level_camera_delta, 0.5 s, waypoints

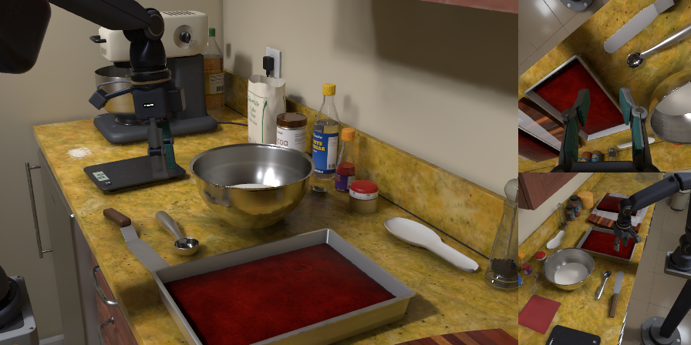R -156 356 914, 10 99 -8, 7 7 100, 42. Camera 563, 0 37 93, 100 -1 0

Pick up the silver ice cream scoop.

R476576607496563485500
